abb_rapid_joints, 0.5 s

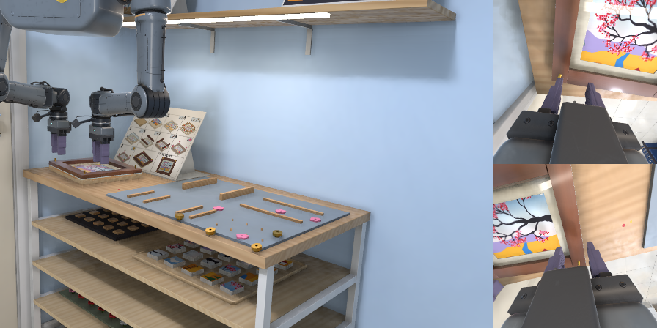R joints -4 7 -61 99 22 -91 69, 231 35 85, 0 0 -100, -50 -87 0, 46. L joints -23 -3 7 111 -13 -88 -24, 295 265 85, 0 0 -100, -50 -87 0, 45. Torso joints 619. Base. Camera -1186 -903 402, 95 26 -18, 28 -96 6
T_ROB_R: MoveAbsJ [-3.7,7.2,-60.7,98.6,21.7,-90.8,69.1], vmax, fine, tool0;
T_ROB_R: g_MoveTo 45.5;
T_ROB_L: MoveAbsJ [-22.6,-2.8,7.5,110.9,-13.5,-88.2,-24.3], vmax, fine, tool0;
T_ROB_L: g_MoveTo 45.5;
Set_torso [618.5];
Set_base [0.0,0.0,0.0];

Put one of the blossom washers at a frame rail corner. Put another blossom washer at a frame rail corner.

T_ROB_R: MoveAbsJ [-3.7,7.4,-60.7,98.7,21.7,-90.8,69.1], vmax, fine, tool0;
T_ROB_L: MoveAbsJ [-22.7,-2.8,7.2,110.9,-13.4,-88.2,-24.2], vmax, fine, tool0;
Set_base [-1.1,-35.7,-4.6];
